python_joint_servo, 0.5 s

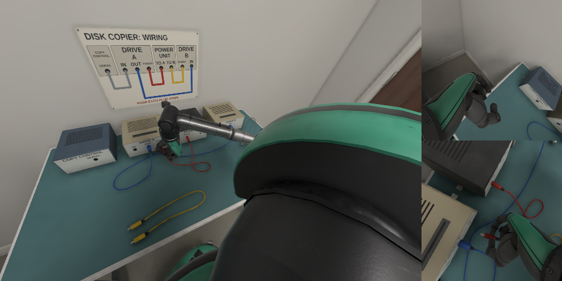R joints 28 52 -30 114 49 -94 159, 478 -246 46, 46 49 -74, -31 -69 -65, 0, tips 18 38 105, 22 58 107, 7 45 62, -10 43 56, -22 42 51. L joints 47 70 -41 118 67 -60 102, 521 203 181, 16 -75 -64, -74 -52 43, 15, tips 17 -25 106, 17 -68 108, 6 -43 74, -10 -40 66, -21 -39 59. Torso joints 258. Base. Head -50 40. Camera 103 -64 513, 42 -58 -70, -76 -65 8
right.servo_j([0.490, 0.908, -0.520, 1.996, 0.861, -1.639, 2.777])
right.gripper.move(0.000)
right.move_thumb(0.018, 0.038, 0.105)
right.move_index(0.022, 0.058, 0.107)
right.move_middle(0.007, 0.045, 0.062)
right.move_ring(-0.010, 0.043, 0.056)
right.move_little(-0.022, 0.042, 0.051)
left.servo_j([0.821, 1.221, -0.715, 2.058, 1.175, -1.045, 1.779])
left.gripper.move(0.015)
left.move_thumb(0.017, -0.025, 0.106)
left.move_index(0.017, -0.068, 0.108)
left.move_middle(0.006, -0.043, 0.074)
left.move_ring(-0.010, -0.040, 0.066)
left.move_little(-0.021, -0.039, 0.059)
torso.move(0.258)
base.move(0.000, 0.000, 0.000)
head.move(-0.866, 0.704)

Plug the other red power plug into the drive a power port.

right.servo_j([0.497, 0.877, -0.514, 1.920, 0.846, -1.604, 2.788])
right.move_thumb(0.020, 0.047, 0.101)
right.move_index(0.020, 0.050, 0.103)
right.move_middle(0.007, 0.045, 0.063)
left.servo_j([0.820, 1.221, -0.714, 2.058, 1.176, -1.044, 1.778])
left.move_thumb(0.017, -0.024, 0.106)
left.move_little(-0.021, -0.040, 0.059)
head.move(-0.865, 0.704)
